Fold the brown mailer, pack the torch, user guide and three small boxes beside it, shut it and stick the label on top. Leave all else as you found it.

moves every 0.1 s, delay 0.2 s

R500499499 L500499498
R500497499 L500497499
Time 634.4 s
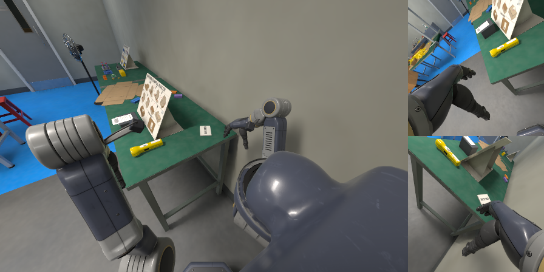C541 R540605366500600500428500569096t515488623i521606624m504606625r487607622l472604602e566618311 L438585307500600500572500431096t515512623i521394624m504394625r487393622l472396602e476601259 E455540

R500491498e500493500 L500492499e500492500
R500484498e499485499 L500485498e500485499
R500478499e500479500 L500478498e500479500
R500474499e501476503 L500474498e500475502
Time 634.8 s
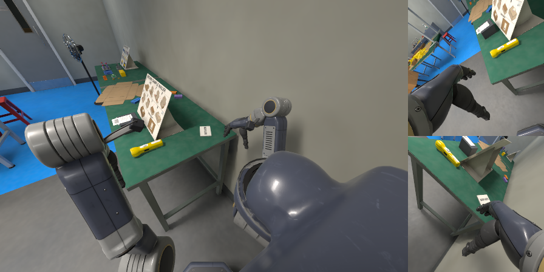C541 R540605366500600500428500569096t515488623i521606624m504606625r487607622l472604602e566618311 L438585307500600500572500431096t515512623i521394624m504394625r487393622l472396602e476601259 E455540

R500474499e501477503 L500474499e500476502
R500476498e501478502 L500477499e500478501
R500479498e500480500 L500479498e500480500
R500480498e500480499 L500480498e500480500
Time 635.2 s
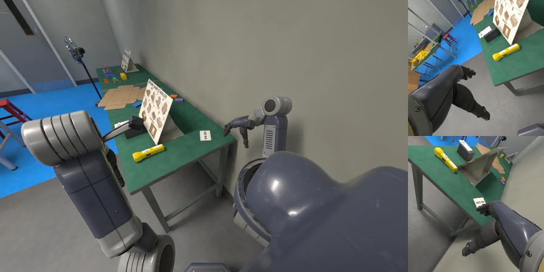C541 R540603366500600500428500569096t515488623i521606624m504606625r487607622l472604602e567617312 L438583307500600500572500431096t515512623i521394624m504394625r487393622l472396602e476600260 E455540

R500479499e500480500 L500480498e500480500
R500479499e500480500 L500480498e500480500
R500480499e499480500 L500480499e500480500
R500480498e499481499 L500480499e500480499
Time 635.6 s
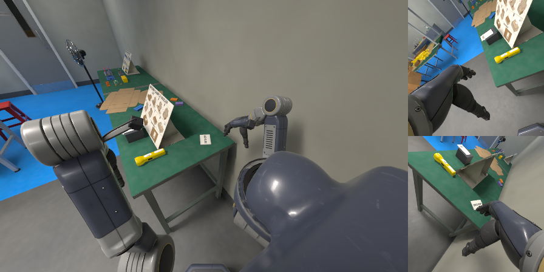C541 R540603366500600500428500569096t515488623i521606624m504606625r487607622l472604602e567617312 L438583307500600500572500431096t515512623i521394624m504394625r487393622l472396602e476600260 E455540

R500483498e499482497 L500484498e500483498
R500489498e499488495 L500490498e501489497
hold
R500499499
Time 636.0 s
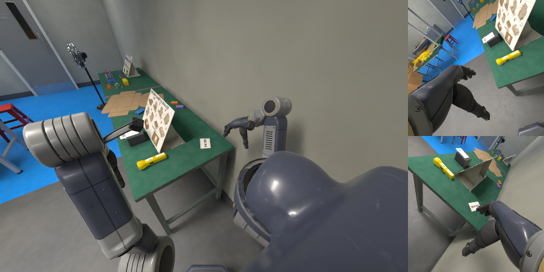C541 R540605366500600500428500569096t515488623i521606624m504606625r487607622l472604602e566618311 L438585307500600500572500431096t515512623i521394624m504394625r487393622l472396602e476601259 E455540

hold
hold
hold
B501501500
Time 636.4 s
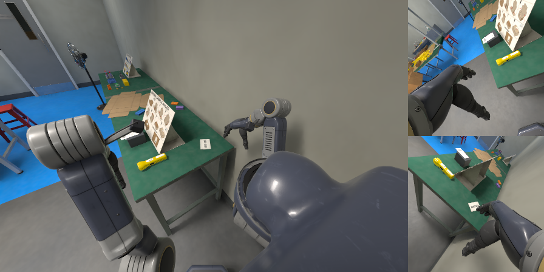C541 R540605366500600500428500569096t515488623i521606624m504606625r487607622l472604602e566618310 L438585307500600500572500431096t515512623i521394624m504394625r487393622l472396602e476601259 E455540

B503504498
B505508495
B509513492
B512517490
B515522488
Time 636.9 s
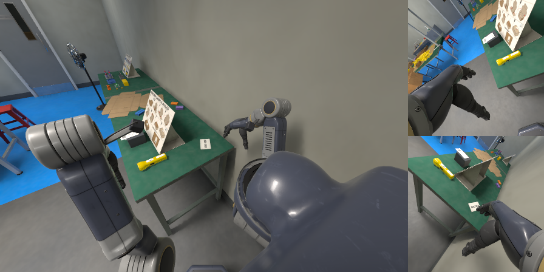C541 R539605366500600500428500569096t515488623i521606624m504606625r487607622l472604602e565618310 L437585307500600500572500431096t515512623i521394624m504394625r487393622l472396602e475601259 E455540

B518526486
B522530483
B525533481
B527537478
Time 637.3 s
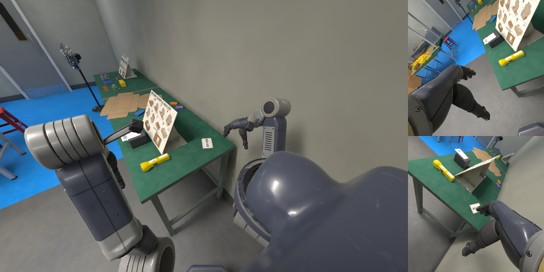C541 R539605366500600500428500569096t515488623i521606624m504606625r487607622l472604602e564618310 L437585307500600500572500431096t515512623i521394624m504394625r487393622l472396602e473601259 E455540

B529541476
B531544475
B534547474
B536549472
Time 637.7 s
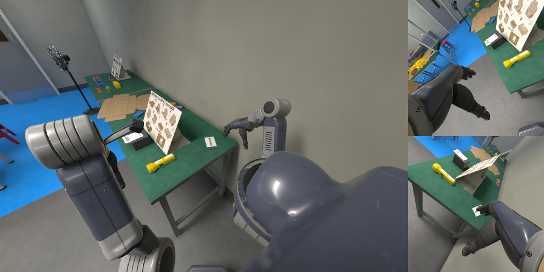C541 R540605366500600500428500569096t515488623i521606624m504606625r487607622l472604602e564618309 L437585307500600500572500431096t515512623i521394624m504394625r487393622l472396602e473601258 E455540

B538551470
B539554469
B541556468
B542557467
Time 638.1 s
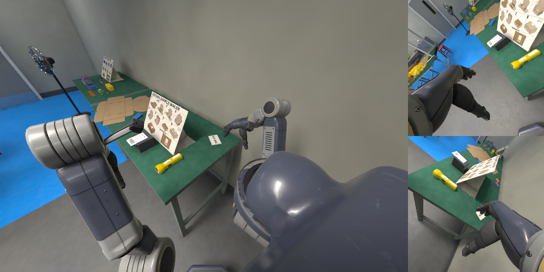C541 R540605366500600500428500569096t515488623i521606624m504606625r487607622l472604602e563618309 L438585307500600500572500431096t515512623i521394624m504394625r487393622l472396602e472601259 E455540

B543558466
B543559466
B543559466
B544559466
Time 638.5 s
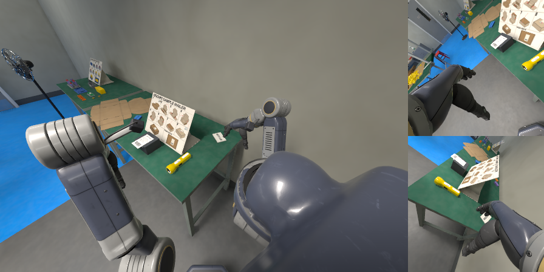C541 R540605366500600500428500569096t515488623i521606624m504606625r487607622l472604602e563618309 L438585307500600500572500431096t515512623i521394624m504394625r487393622l472396602e472601259 E455540

B544559466
B543558466
B542557467
B541556468
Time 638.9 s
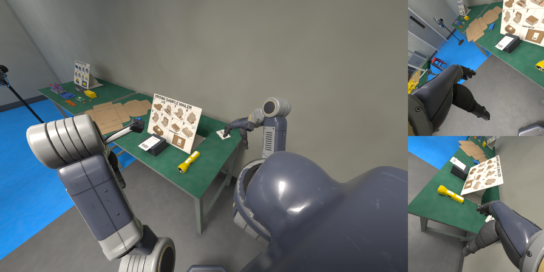C541 R540605366500600500428500569096t515488623i521606624m504606625r487607622l472604602e564618309 L438585307500600500572500431096t515512623i521394624m504394625r487393622l472396602e472601259 E455540

B540555468
B539553469
B537550471
B535548473
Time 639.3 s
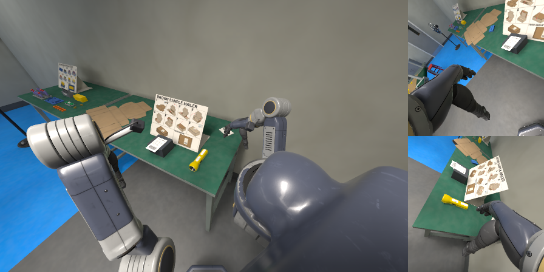C541 R540605366500600500428500569096t515488623i521606624m504606625r487607622l472604602e566618311 L438585307500600500572500431096t515512623i521394624m504394625r487393622l472396602e476601259 E455540

B533545474
B531542475
B528539477
B525535480
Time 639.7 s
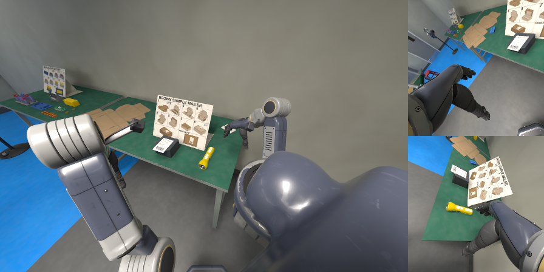C541 R540605366500600500428500569096t515488623i521606624m504606625r487607622l472604602e565618310 L438585307500600500572500431096t515512623i521394624m504394625r487393622l472396602e474601259 E455540

B522531482
B520528484
B517524487
B514519489
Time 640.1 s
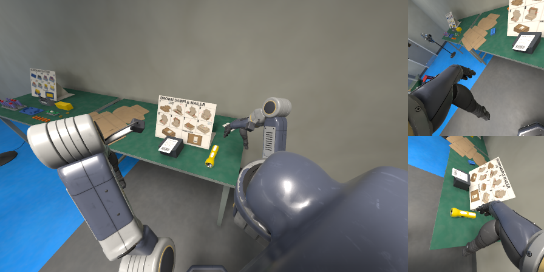C541 R540605366500600500428500569096t515488623i521606624m504606625r487607622l472604602e566618310 L438585307500600500572500431096t515512623i521394624m504394625r487393622l472396602e475601259 E455540

B510515491
B507511494
B504506497
hold
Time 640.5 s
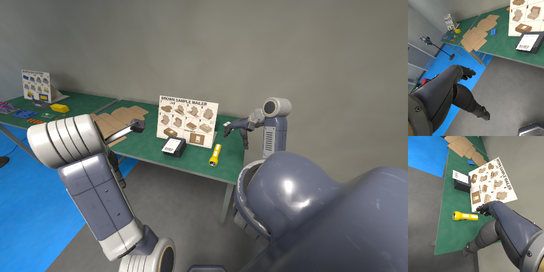C541 R540605366500600500428500569096t515488623i521606624m504606625r487607622l472604602e567618310 L438585307500600500572500431096t515512623i521394624m504394625r487393622l472396602e476601259 E455540

B502502498
B504506496
B507510494
B510513492
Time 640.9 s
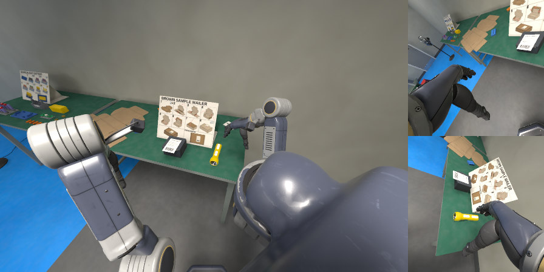C541 R540605366500600500428500569096t515488623i521606624m504606625r487607622l472604602e565618310 L438585307500600500572500431096t515512623i521394624m504394625r487393622l472396602e475601259 E455540

B513517489
B515520487
B517523485
B519526482
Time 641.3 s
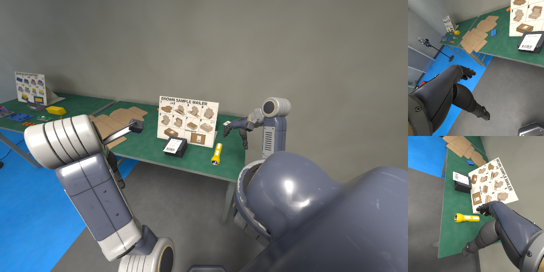C541 R539605366500600500428500569096t515488623i521606624m504606625r487607622l472604602e565618310 L437585307500600500572500431096t515512623i521394624m504394625r487393622l472396602e474601259 E455540

B522529480
B524532479
B527535477
B529538475
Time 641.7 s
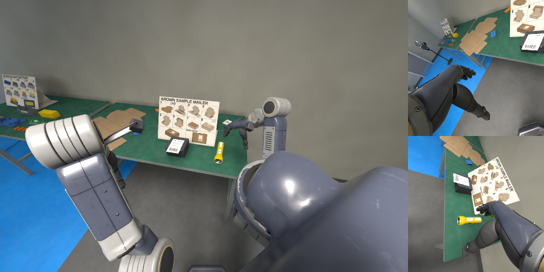C541 R540605366500600500428500569096t515488623i521606624m504606625r487607622l472604602e564618310 L438585307500600500572500431096t515512623i521394624m504394625r487393622l472396602e473601259 E455540

B531540473
B533542471
B535545469
B536547468
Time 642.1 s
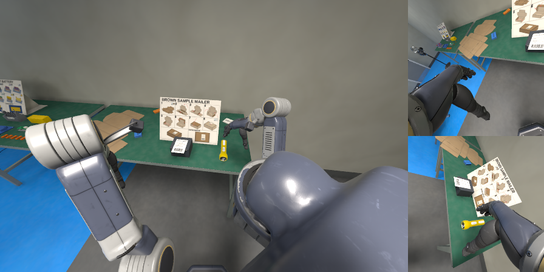C541 R540605366500600500428500569096t515488623i521606624m504606625r487607622l472604602e564618310 L438585307500600500572500431096t515512623i521394624m504394625r487393622l472396602e473601259 E455540

B538549467
B539551466
B541553465
B542554464
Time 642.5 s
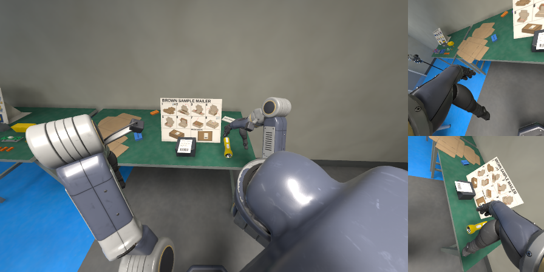C541 R540605366500600500428500569096t515488623i521606624m504606625r487607622l472604602e563618309 L438585307500600500572500431096t515512623i521394624m504394625r487393622l472396602e472601259 E455540

B543555462
B544556461
B545557461
B546558461
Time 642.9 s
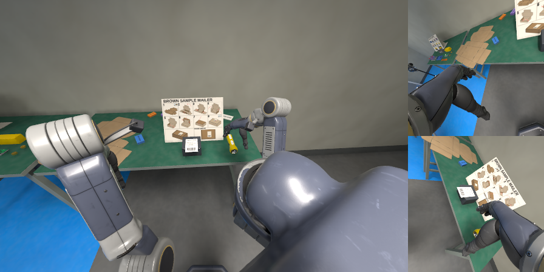C541 R540605366500600500428500569096t515488623i521606624m504606625r487607622l472604602e564618309 L438585307500600500572500431096t515512623i521394624m504394625r487393622l472396602e472601259 E455540

B546559461
B546559460
B546559460
B546559460
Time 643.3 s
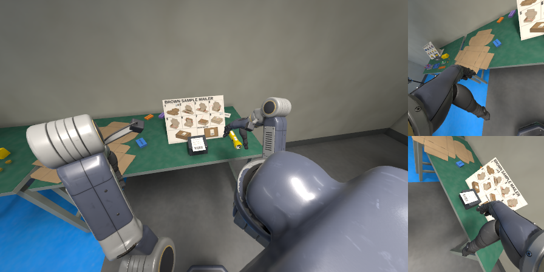C541 R540605366500600500428500569096t515488623i521606624m504606625r487607622l472604602e564618309 L438585307500600500572500431096t515512623i521394624m504394625r487393622l472396602e472601259 E455540

B546559460
B546558460
B545557461
B544557462
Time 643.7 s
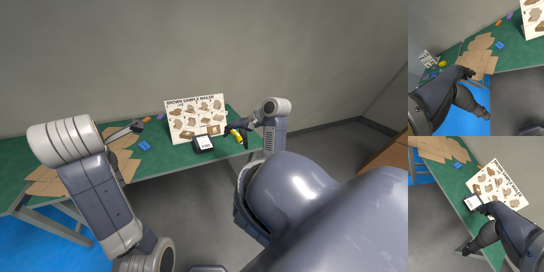C541 R540605366500600500428500569096t515488623i521606624m504606625r487607622l472604602e564618309 L438585307500600500572500431096t515512623i521394624m504394625r487393622l472396602e472601259 E455540

B544556463
B543554463
B541553464
B540552465
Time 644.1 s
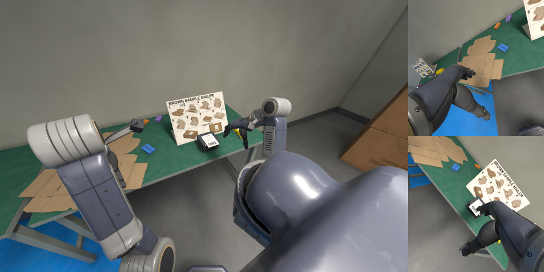C541 R540605366500600500428500569096t515488623i521606624m504606625r487607622l472604602e564618310 L438585307500600500572500431096t515512623i521394624m504394625r487393622l472396602e473601259 E455540

B539550466
B537547468
B535545469
B533544471
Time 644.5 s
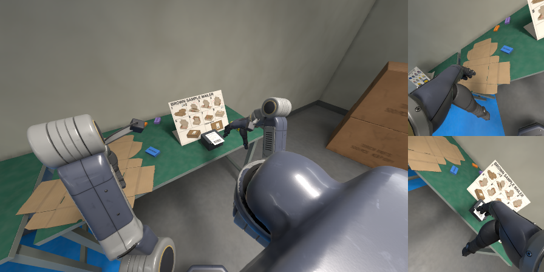C541 R540605366500600500428500569096t515488623i521606624m504606625r487607622l472604602e564618310 L438585307500600500572500431096t515512623i521394624m504394625r487393622l472396602e473601259 E455540

B532542472
B530539474
B527536476
B525533478
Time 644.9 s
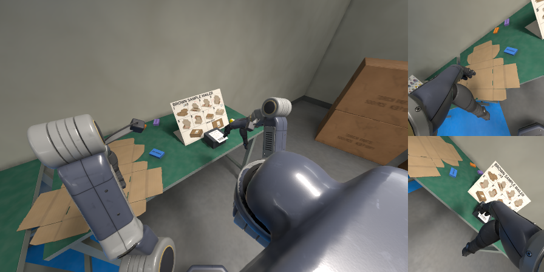C541 R540605366500600500428500569096t515488623i521606624m504606625r487607622l472604602e565618310 L438585307500600500572500431096t515512623i521394624m504394625r487393622l472396602e474601259 E455540

B523530480
B521527482
B518524484
B515521486
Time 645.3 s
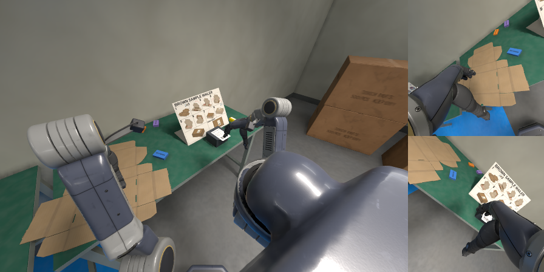C541 R540605366500600500428500569096t515488623i521606624m504606625r487607622l472604602e565618310 L438585307500600500572500431096t515512623i521394624m504394625r487393622l472396602e475601259 E455540

B513518488
B511514490
B508511493
B505507495
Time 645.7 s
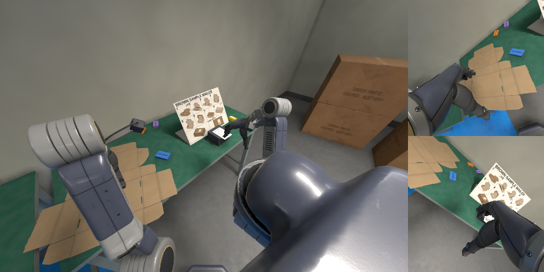C541 R540605366500600500428500569096t515488623i521606624m504606625r487607622l472604602e566618310 L438585307500600500572500431096t515512623i521394624m504394625r487393622l472396602e476601259 E455540

B503504497
hold
hold
hold
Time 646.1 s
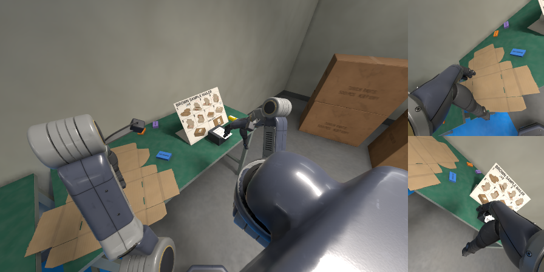C541 R540605366500600500428500569096t515488623i521606624m504606625r487607622l472604602e567618310 L438585307500600500572500431096t515512623i521394624m504394625r487393622l472396602e476601259 E455540

hold
hold
E508502
E531509
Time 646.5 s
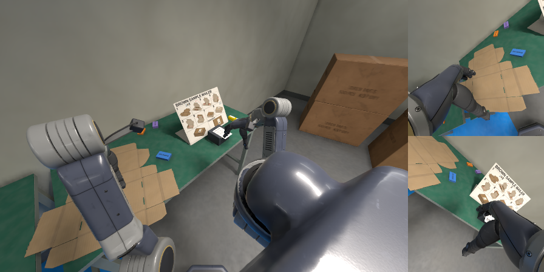C541 R540605366500600500428500569096t515488623i521606624m504606625r487607622l472604602e566618310 L438585307500600500572500431096t515512623i521394624m504394625r487393622l472396602e476601259 E455540

E564518
E597528
E618533
E623535
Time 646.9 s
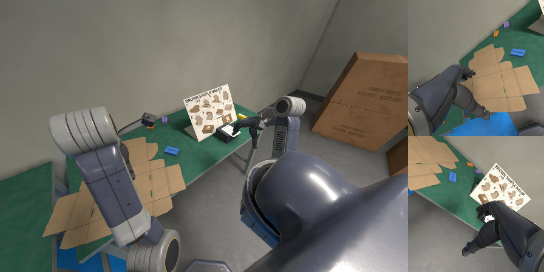C544 R562604359500600500440500580096t515488623i521606624m504606625r487607622l472604602e579617300 L452584318500600500560500420096t515512623i521394624m504394625r487393622l472396602e481600264 E464543

E611531
E582523
hold
hold
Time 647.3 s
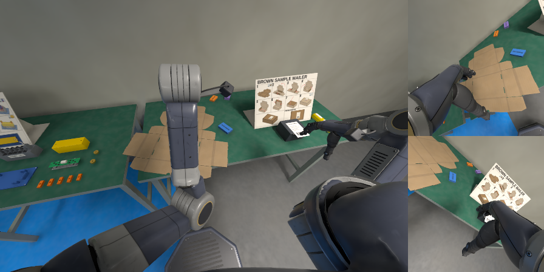C552 R619601317500600500487500599096t515488623i521606624m504606625r487607622l472604602e605614258 L503581335500600500513500401096t515512623i521394624m504394625r487393622l472396602e503597274 E494551

hold
hold
hold
hold
